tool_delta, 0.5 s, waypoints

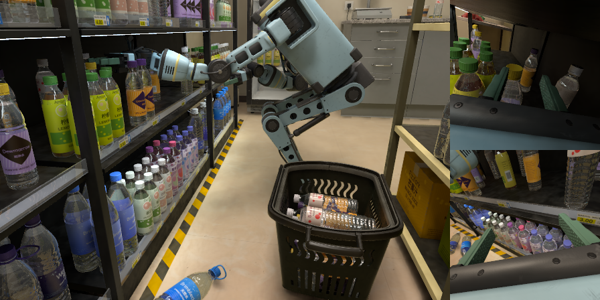R -24 252 1643, -88 23 -42, -43 0 90, 110. L -444 98 1137, -55 -3 -84, -84 0 55, 54. Base. Camera 843, -1 35 94, 100 2 0

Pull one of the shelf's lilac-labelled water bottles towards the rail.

R500500500 L492479538504500500500 B500500500
